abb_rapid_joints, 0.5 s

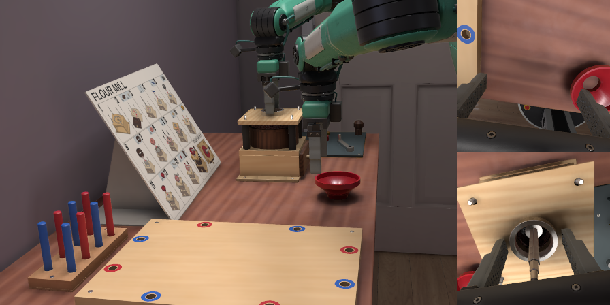R joints 97 26 -102 98 -85 81 -108, 574 -63 969, -1 0 -100, -1 -100 0, 66. L joints 99 59 -111 130 -96 76 -109, 428 249 925, 0 0 -100, -1 -100 0, 110. Torso joints 638. Base. Camera 317 1379 1253, 24 -93 -26, -97 -24 -6
T_ROB_R: MoveAbsJ [96.9,25.5,-101.6,98.3,-84.9,80.7,-107.6], vmax, fine, tool0;
T_ROB_R: g_MoveTo 66.2;
T_ROB_L: MoveAbsJ [98.6,58.8,-111.5,130.4,-95.8,76.4,-109.1], vmax, fine, tool0;
T_ROB_L: g_MoveTo 110.0;
Set_torso [638.2];
Set_base [0.0,0.0,0.0];

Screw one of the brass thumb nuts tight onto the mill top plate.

T_ROB_R: MoveAbsJ [102.8,29.8,-98.3,101.5,-79.5,86.1,-117.8], vmax, fine, tool0;
T_ROB_L: MoveAbsJ [98.6,58.8,-111.4,130.4,-95.8,76.5,-109.1], vmax, fine, tool0;
Set_base [0.1,0.0,0.0];
